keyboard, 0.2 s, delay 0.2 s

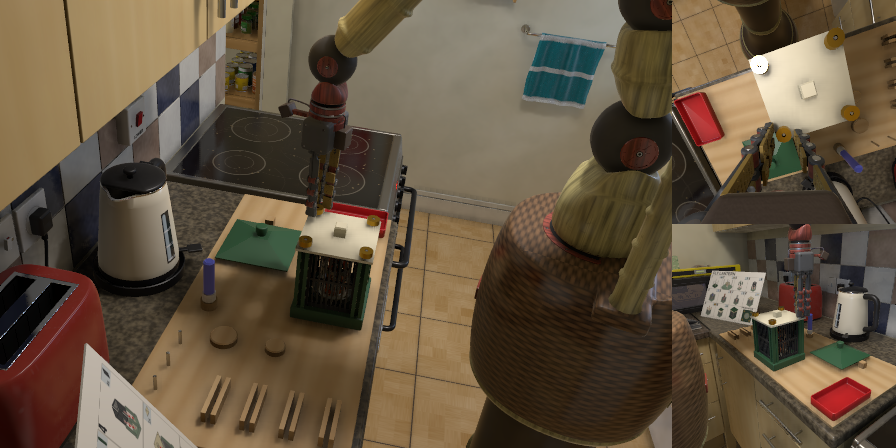R 30 624 1050, -1 100 0, -43 0 -90, 32. Camera 1738, 6 54 84, 99 -11 0

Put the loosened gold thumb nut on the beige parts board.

> d1 e23 x1
